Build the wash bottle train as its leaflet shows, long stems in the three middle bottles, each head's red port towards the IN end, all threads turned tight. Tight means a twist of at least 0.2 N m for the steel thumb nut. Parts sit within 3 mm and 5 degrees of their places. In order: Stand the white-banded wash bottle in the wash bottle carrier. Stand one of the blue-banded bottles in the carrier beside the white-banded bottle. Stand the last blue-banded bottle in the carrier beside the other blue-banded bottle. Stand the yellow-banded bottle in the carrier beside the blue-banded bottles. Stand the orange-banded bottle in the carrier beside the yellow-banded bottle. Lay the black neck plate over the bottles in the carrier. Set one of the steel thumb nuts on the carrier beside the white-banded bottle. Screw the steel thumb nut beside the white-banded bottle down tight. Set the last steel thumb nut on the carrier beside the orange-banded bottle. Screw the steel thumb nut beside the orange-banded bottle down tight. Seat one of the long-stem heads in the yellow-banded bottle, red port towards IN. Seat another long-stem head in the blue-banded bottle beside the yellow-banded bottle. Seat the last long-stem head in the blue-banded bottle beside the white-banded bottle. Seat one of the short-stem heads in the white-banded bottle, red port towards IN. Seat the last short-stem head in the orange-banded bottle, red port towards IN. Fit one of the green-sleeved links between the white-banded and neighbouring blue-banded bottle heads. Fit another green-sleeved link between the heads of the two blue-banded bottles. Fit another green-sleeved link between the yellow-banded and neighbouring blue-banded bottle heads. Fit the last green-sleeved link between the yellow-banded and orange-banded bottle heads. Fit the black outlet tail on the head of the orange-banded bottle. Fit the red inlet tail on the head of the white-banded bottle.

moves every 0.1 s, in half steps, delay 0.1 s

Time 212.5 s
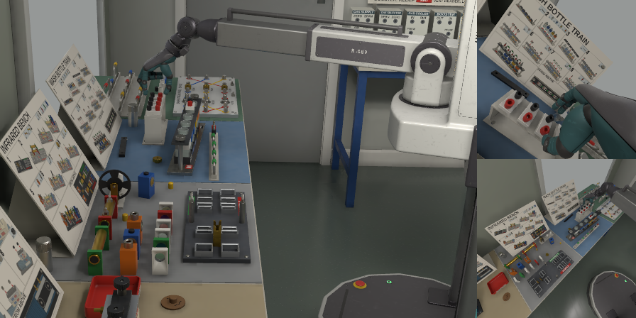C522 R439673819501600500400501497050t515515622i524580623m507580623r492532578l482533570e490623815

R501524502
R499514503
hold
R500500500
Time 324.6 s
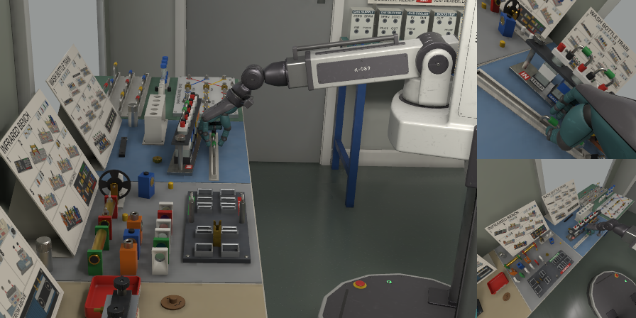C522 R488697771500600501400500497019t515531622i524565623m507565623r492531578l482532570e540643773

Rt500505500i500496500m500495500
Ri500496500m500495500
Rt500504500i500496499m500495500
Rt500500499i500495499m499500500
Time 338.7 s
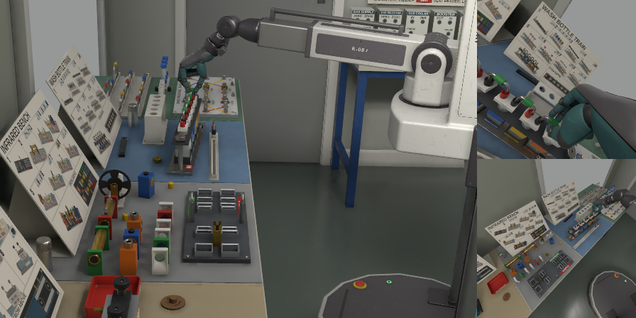C522 R468667808498600503400498506009t515535622i524558622m506559622r492530571l483531564e521619801

Rt500504499i500498500
Rt500501500i500499500m500499500r500500499
Rt500499500i500501500m500501500r500500499l500500499
Rr499500500l499500500
Rt500499500i500502500m500501500r499500500l500500501
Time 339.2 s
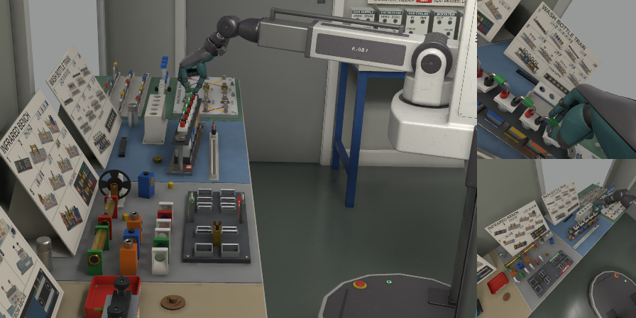C522 R468667808498600503400498505010t515534622i524559622m506559622r492530571l483531563e521619801

Rt500499500i500501500m500502500r500500501l500500501
Rt500497500i500504500m500503500r501500500
Rt500495500i500504500m500505500r500500501l501500501
Ri500505500m500505500r500501503l500501502
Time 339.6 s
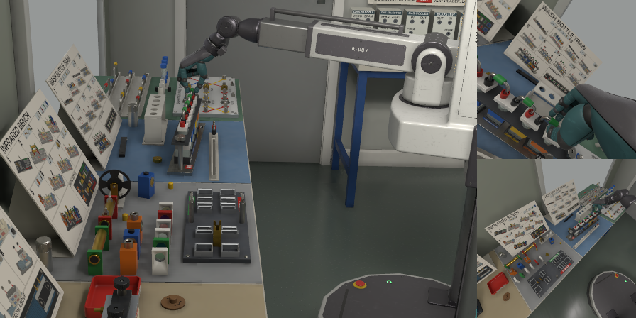C522 R468667808498600503400498505014t515532622i524561622m507561622r492530572l482531564e521619801

Rr499501503l500501504
Rr499501503
Ri500501501m500501501r499501503
R498488501i500501501l500501502
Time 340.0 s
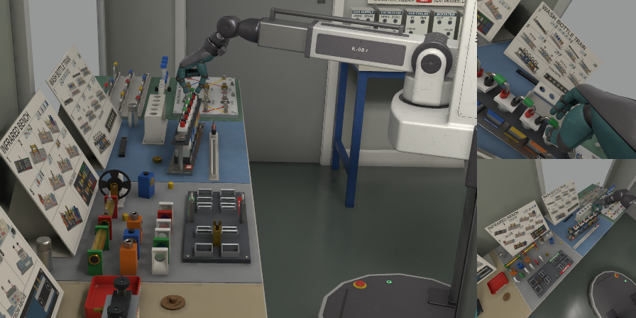C522 R468667808498600503400498505022t515528622i524566622m507566622r492531575l482532567e521619801

R500472500i500501500r500500502l500501502
R510458501500502500500t500498500i500502500m500502500l500501502
R525454498500504500500
R546478494499512498500l500500501
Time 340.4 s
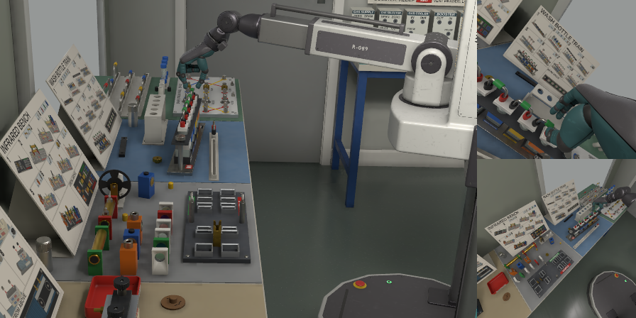C522 R469662808498600504400498506024t515528622i524567623m507567623r491531578l482532569e522615801

R566518491497524499500
R570558490497532499500l500500501
R561582491497536499500
R540594496499536498500
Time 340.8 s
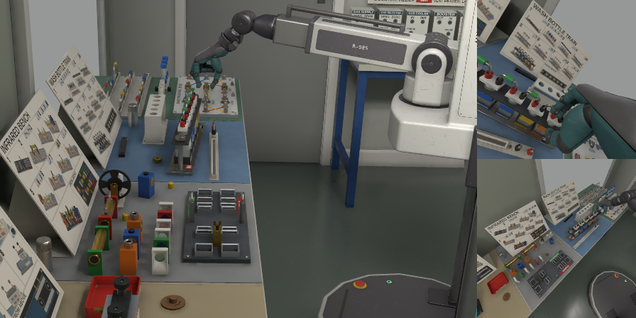C522 R481664806499600502402498521027t515526622i524568623m507569623r491531578l482532570e534617795

R518598498499534498500
R504586500499528498500
R501564502499520498500
R501536502500510500500
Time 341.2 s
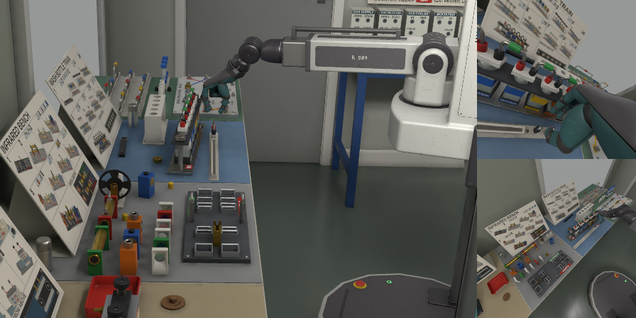C522 R487683805500600501410499544027t515526622i524568623m507569623r491531578l482532570e538632790

R498514501500504500500
R498502501
hold
hold
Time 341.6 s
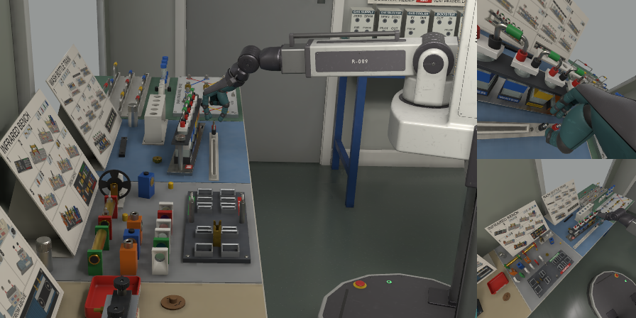C522 R487688805500600501413499548027t515526622i524568623m507569623r491531578l482532570e537636789

R498508501
R497520502497500499500
R497534502
R499544503
R500542500
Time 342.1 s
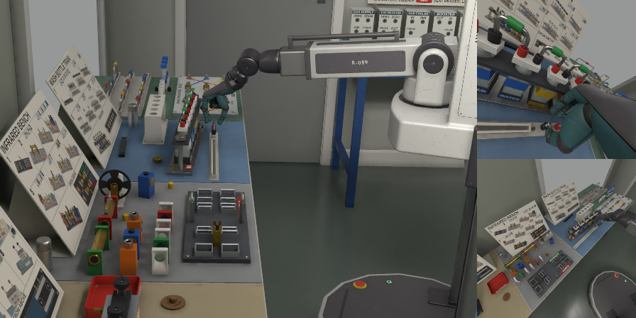C522 R486692805500600500413500548027t515526622i524568623m507569623r491531578l482532570e537639789

R500532500
R498518501
R499508503
hold
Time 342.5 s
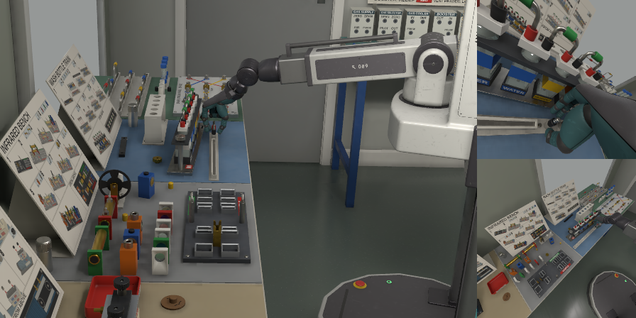C522 R486699805500600500412500548027t515526622i524568623m507569623r491531578l482532570e537645789

Ri500499500m500499500
Rt500504500i500494500m500496500
Rt500505500i500493499m500495500
Ri500493499m500495500
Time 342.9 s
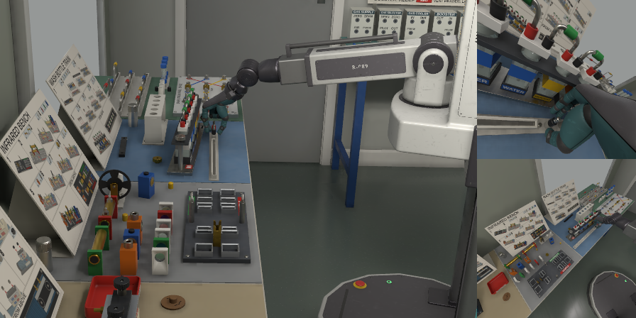C522 R487699805500600500412500548025t515527622i524567623m507567623r491531578l482532570e537645789

Rt500504500i500495499m500495500
Rt500504500i500498500m500495500
Rt500504500i500499500m500495500
Rt500504500i500499500m500494500
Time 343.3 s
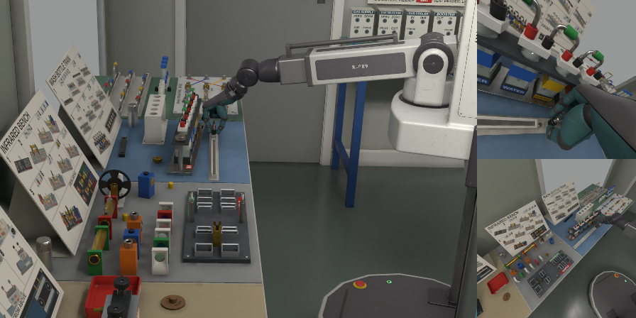C522 R487699805500600500412500548013t515533622i524559622m507561623r491531578l482532570e537645789

Rt500504500i500497499m500494500
Rt500499500i500495499m500499500
hold
Ri500501501
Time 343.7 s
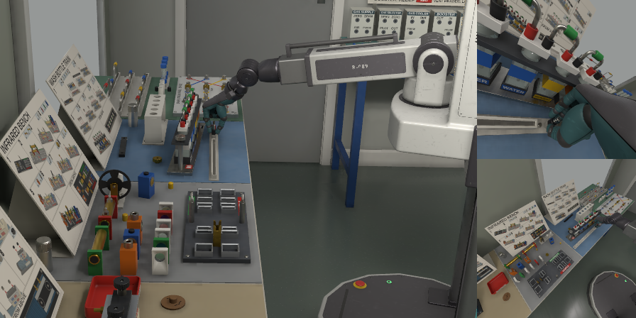C522 R487699805500600500412500548008t515534623i524557622m507557624r491531578l482532570e537645789

Rt500506498i499501500m499496498
Rt501510497i499499500m499494498r500499496l501499498
Rt500508498l502499496
Rt500505499r500499496
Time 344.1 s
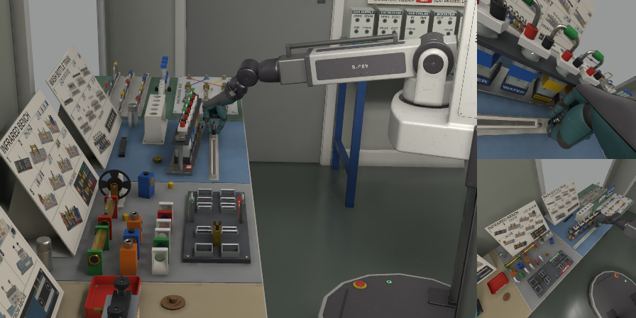C522 R487699805500600500412500548007t515535622i524557622m506557623r491531578l482532570e537645789

Rr500499496l501500497
Rm500496499r500499496l501500498
hold
hold
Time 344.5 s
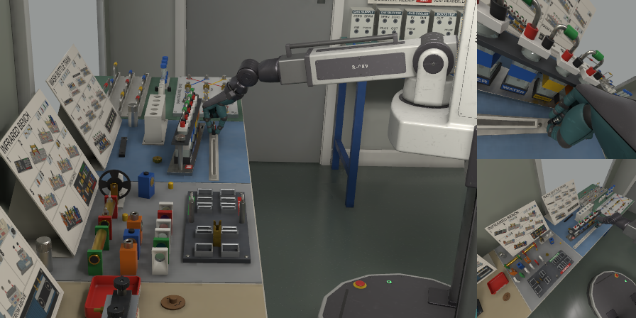C522 R487699805500600500412500548007t515534622i524557622m506556623r492530573l483531564e537645789

R498490501r500500497
R498476501
R498450501500492500500
R498424501500484500500
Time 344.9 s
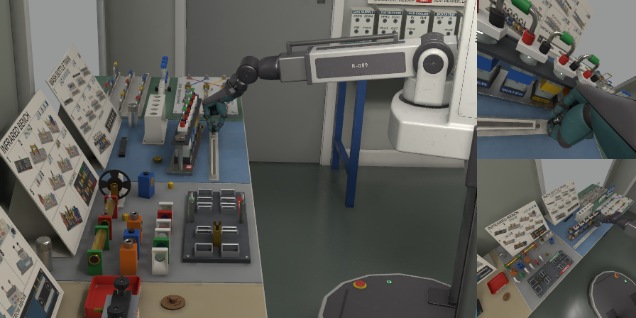C522 R486696805500600500412500548007t515534622i524557622m506556624r492530572l483531564e537643789

R499406503500478500500
R499400503500474500500
R490402511500474500500t499507498m500496498l501500500
R475406521500474500500r500500497l501500499
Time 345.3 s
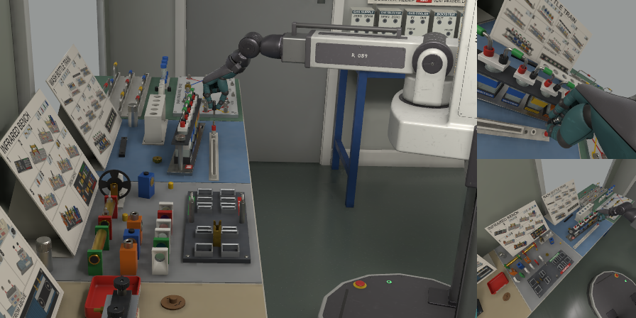C522 R486676805500600500405500533007t515534622i524557622m506556624r492530571l483531564e538628792

R456422535498472501500
R440440551498472501500t500507498m500495498r500500497l500500499
R433466555500476500500r500500497
R438488552500480500500
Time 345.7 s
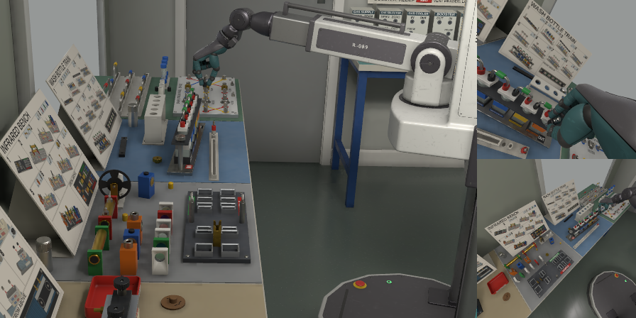C522 R477660813500600500401500513006t515535622i524557622m506556624r492529570l483531562e530614803

R456510538498488501500
R477526520
R492526505500498500500
Rt500505499m500496498l501500501
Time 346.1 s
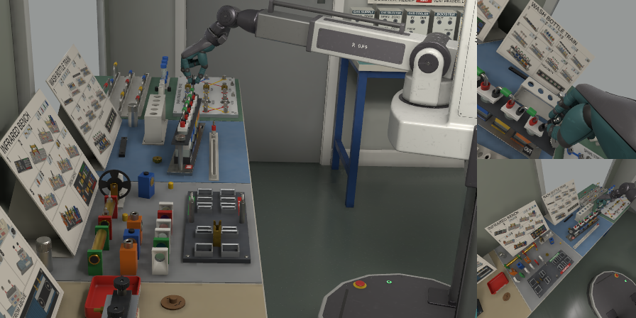C522 R469663820500600500400500506006t515535622i524557622m506556624r492530568l482531561e520615812

R499504503r499500500
Rt500505498l501500502
Rr500500501
R500502500503502501500
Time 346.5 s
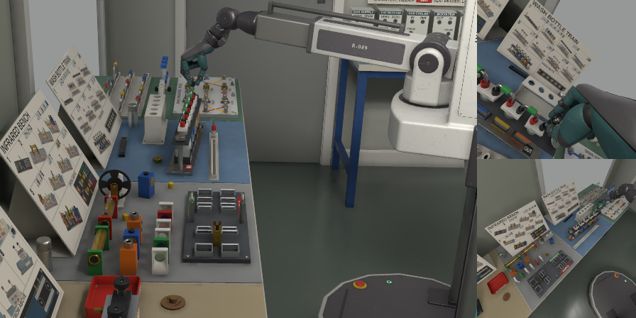C522 R469664820500600500400500505007t515535622i524557622m507556624r492530569l482531562e520616813

R502506499506502501500
R502512499506502501500
R501516502
R501518502503500501500
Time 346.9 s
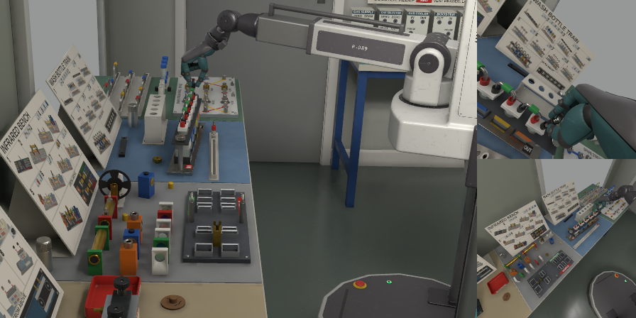C522 R469666820499600503400499507007t515534622i524557622m507556624r492530570l483531563e521617811

R500520500
R500516500
hold
hold
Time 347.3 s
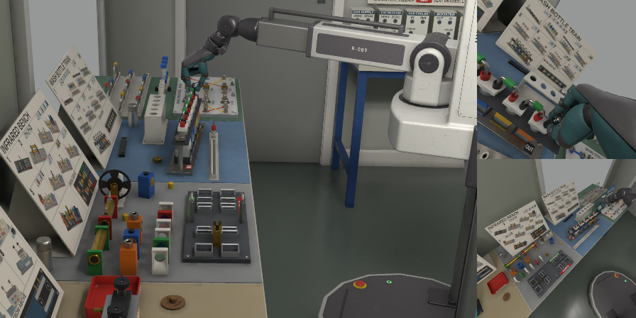C522 R469669820499600504400499506007t515535622i524557622m507556624r492530570l483531563e521620810

hold
R498500501t500504499i500499500m499497499
Rt500501500i500499500m500499500
Rt500499500i500501500m500501500l501500500
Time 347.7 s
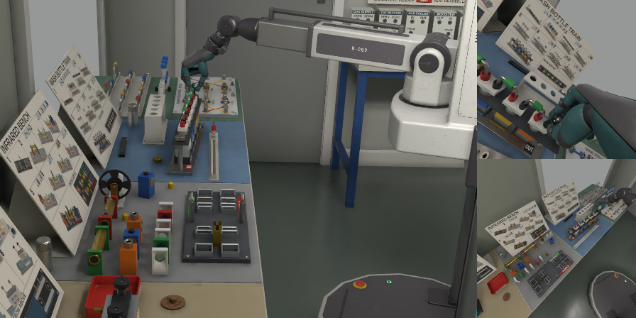C522 R469669820499600504400499506007t515534622i524557622m506556624r492530570l483531563e521620810

Rl500500499
Rt500499500m500501500l500500501
Rt500499500i500502501m500501500l500500501
Rt500497500i500504501m500504500
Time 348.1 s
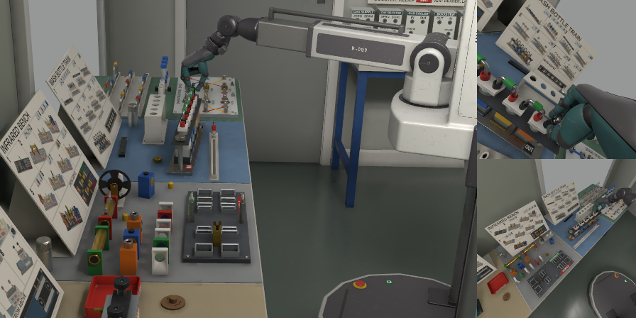C522 R469669820499600504400499506010t515533622i524558622m507558624r492530570l482530563e521620810

Rt500494500i500509501m500510499r500500503l500501502
Rt500492500i500510501m500511499
Ri500507500r499501503l500501502
Rt501498500r499502505l500501506
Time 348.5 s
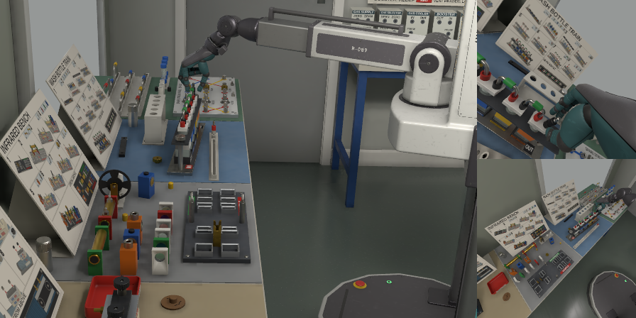C522 R469669820499600504400499506026t514527622i524567623m507568623r492530573l482531564e521620810

Rr499501503l500501503
R501496502r500501503l500501502
R501484502l500501502
R500466500m500499500r500500501l500500503
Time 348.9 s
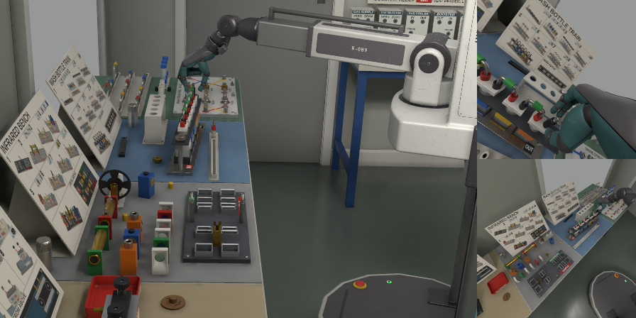C522 R469668820499600504400499506028t515526622i524569623m507570623r491531577l482532568e521620810

R503444501r500500501
R509432499500502500500t500501500
R531452492500512500500
R552486485497524499500
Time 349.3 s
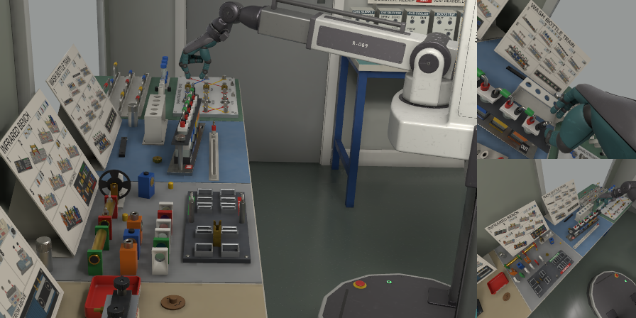C522 R471657819499600504400499508027t515526622i524569623m507569623r491531578l482532570e522611810

R565526482497536499500
R566556484497546499500
R549580487497550499500
R528594491498550501500
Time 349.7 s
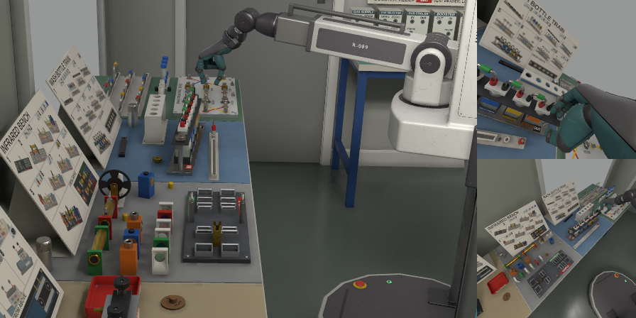C522 R484664815500600502407499535027t515527622i524569623m507569623r491531578l482532570e534615801

R511598498498548501500
R503592501497544499500
R499572503497534499500
R498548501500522500500
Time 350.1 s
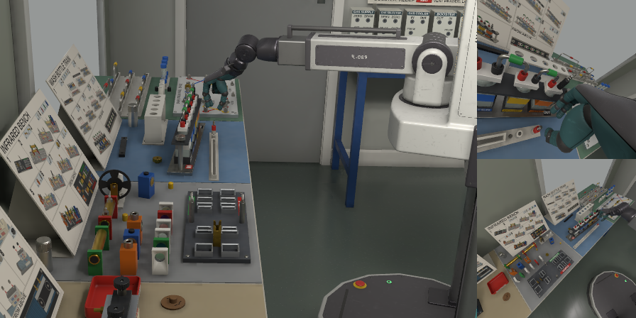C522 R487683815500600500423500564027t515527622i524569623m507569623r491531578l482532570e535631794

R500524500
hold
hold
hold
R497512502499500498500
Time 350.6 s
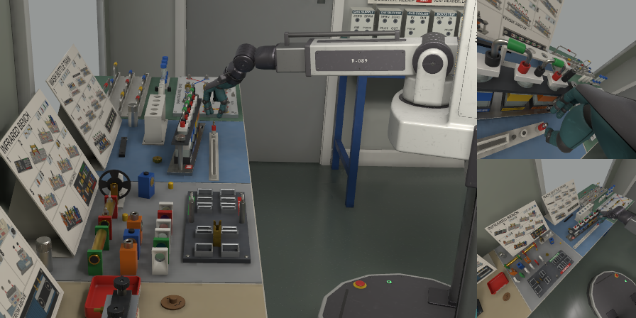C522 R487688815499600501428499569027t515527622i524569623m507569623r491531578l482532570e534636791

R497528502
R497540502
R498546501
R501540502
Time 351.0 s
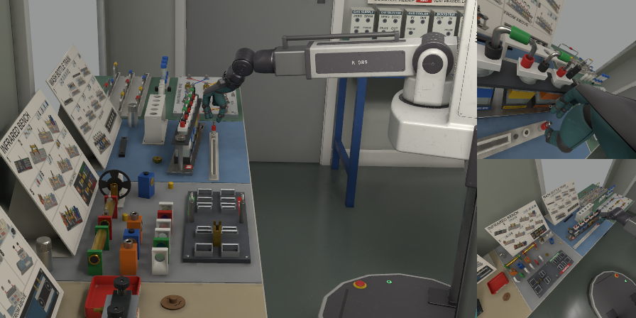C522 R486693815500600500428500569027t515527622i524569623m507569623r491531578l482532570e533640792

R501528502
hold
R498504501
hold
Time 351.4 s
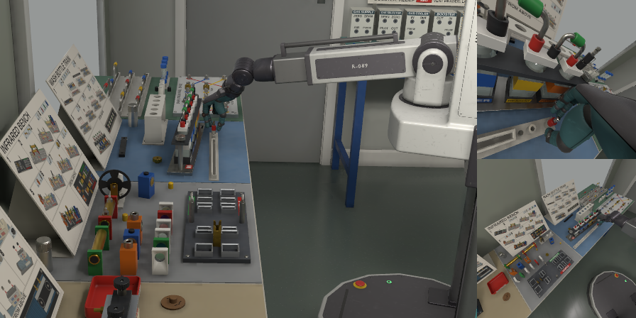C522 R486699815500600500428500569027t515527622i524569623m507569623r491531578l482532570e533645792

Rt500504500i500498500m500497500
Rt500506500i500497500m500495500
Ri500497500
Rt500505500i500497500m500495500
Rt500505500i500497500m500495500
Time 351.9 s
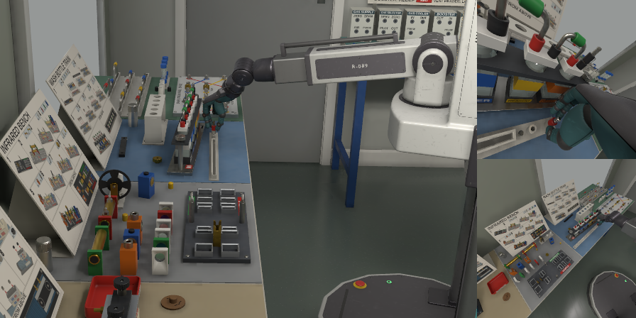C522 R486699815500600500428500569019t515531622i524566623m507565623r491531578l482532570e533645792

Ri500496500m500495500
Rt499504500i500496500m500495500
Rt499500500i500496500m500495500
Ri500496499m500500499
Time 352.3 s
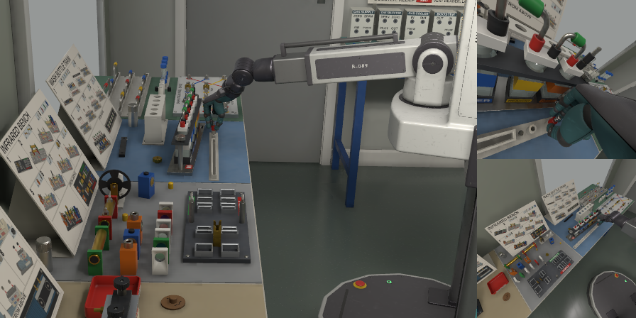C522 R486699815500600500428500569010t515535623i524562623m507560623r491531578l482532570e533645792

Rt500500499i500495499m500501499
hold
Ri500501500
Rt500505499m499498500r500500499
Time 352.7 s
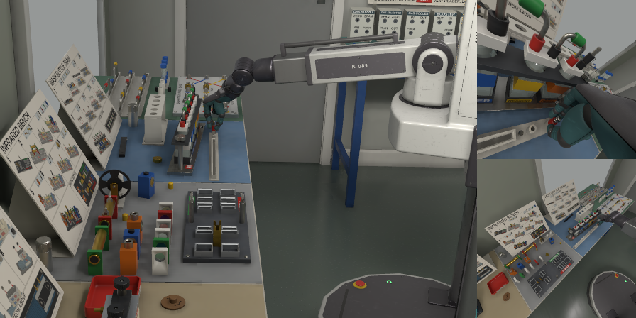C522 R486699815500600500428500569009t515534622i524557622m507560623r491531578l482532570e533645792

Rt501507498i499500500m499498499r500499496l501500497
Rt500506498
Rm500497499r500499496l502499496
Rt500504499r500499496l501499497
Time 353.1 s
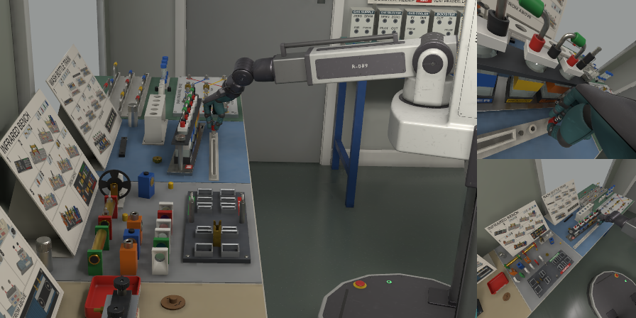C522 R486699815500600500428500569008t515536622i523559622m506560622r492531576l482532568e533645792

Rr500499496l501500497
hold
R499490503
R498472501r500500498l501500500
